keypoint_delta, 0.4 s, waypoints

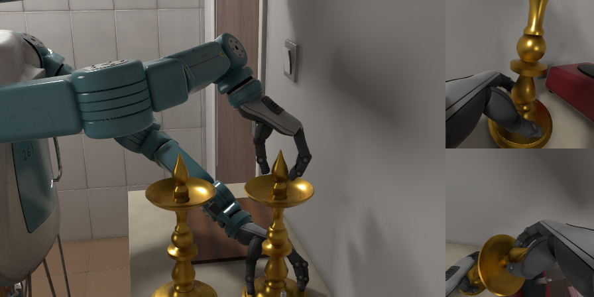R 102 373 884, 1 100 -1, 92 -1 -39, 36, tips 14 21 124, 24 71 125, 7 72 125. L 103 621 883, 8 66 -74, -100 9 -2, 84, tips 19 2 125, 21 -96 126, 6 -98 125. Base. Camera 648, 0 35 94, 100 0 0

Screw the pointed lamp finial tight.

R500501498493499457502501548t500499500i500502500m500501500 L500504501503501501494503501t496499500i500500500m498503501
